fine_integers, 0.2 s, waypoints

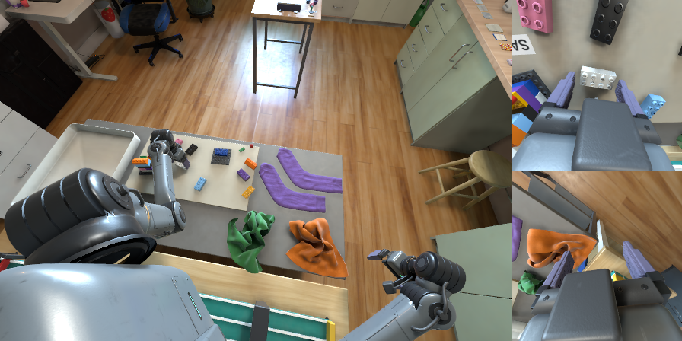R 530 -210 194, 0 0 -100, 0 -100 0, 94. L 170 655 45, 0 0 -100, 50 -87 0, 77. Base. Head 53 64. Camera 197 50 910, 26 35 -90, 80 -60 0
53008,-21017,19429,31415,2,0,9400,16962,65452,4476,-30340,-8068,43,7716,0,0,0,9334,11139

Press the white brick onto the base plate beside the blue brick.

52988,-21014,19461,31416,1,0,9400,17182,65414,3476,-30340,-8068,44,5416,-15,3,-1,9329,11139
